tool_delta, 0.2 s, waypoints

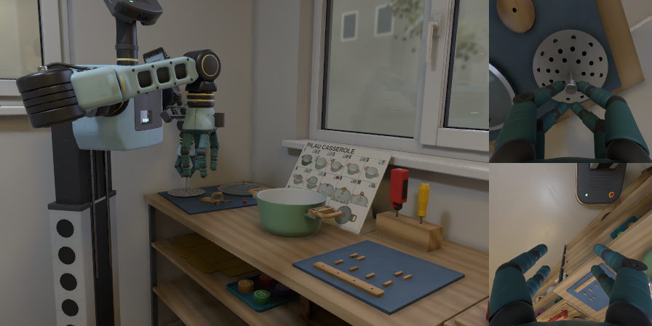R -95 156 875, 0 100 0, 17 0 98, 65, tips 19 -41 131, 19 40 131, -19 40 131, -19 -40 131. L -257 346 1776, -1 100 0, -100 -1 -4, 16, tips 19 16 131, 19 -16 131, -19 -11 131, -19 8 131. Base. Camera 446, 0 16 99, 100 -1 0

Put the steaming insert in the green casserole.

R500500500t500500500i500500500m500500500r500500500 L500500500500500500501t500501500i500499500m500506500r500496500 B500500500
